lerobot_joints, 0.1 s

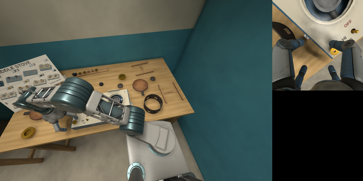R joints -58 -14 37 81 0 62 -109, 294 572 77, 0 0 -100, -100 -1 0, 110, tips 0 -65 157, 58 0 158, 0 64 157, -65 0 157. Torso joints 595. Base. Head -11 55. Camera 11 150 706, 56 -11 -82, -18 -98 0
{"j1.pos": -57.8, "j2.pos": -13.5, "j3.pos": 37.3, "j4.pos": 80.9, "j5.pos": 0.0, "j6.pos": 62.0, "j7.pos": -109.3, "grip.pos": 69, "thumb_x.pos": 0.0, "thumb_y.pos": -65.0, "thumb_z.pos": 157.3, "index_x.pos": 58.4, "index_y.pos": 0.0, "index_z.pos": 157.6, "middle_x.pos": 0.0, "middle_y.pos": 64.5, "middle_z.pos": 157.2, "ring_x.pos": -64.7, "ring_y.pos": 0.0, "ring_z.pos": 157.4, "t1.pos": 594.6, "forward.pos": 0.0, "left.pos": 0.0, "turn_left.pos": 0.0, "pan.pos": -10.6, "tilt.pos": 55.0}

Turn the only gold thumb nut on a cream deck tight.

{"j1.pos": -57.1, "j2.pos": -13.4, "j3.pos": 36.2, "j4.pos": 80.8, "j5.pos": 0.1, "j6.pos": 63.4, "j7.pos": -110.2, "grip.pos": 69, "thumb_x.pos": 0.0, "thumb_y.pos": -64.8, "thumb_z.pos": 157.3, "index_x.pos": 64.0, "index_y.pos": 0.0, "index_z.pos": 157.6, "middle_x.pos": 0.0, "middle_y.pos": 64.8, "middle_z.pos": 157.2, "ring_x.pos": -64.6, "ring_y.pos": 0.0, "ring_z.pos": 157.4, "t1.pos": 594.6, "forward.pos": 0.1, "left.pos": 0.0, "turn_left.pos": 0.0, "pan.pos": -10.7, "tilt.pos": 55.0}
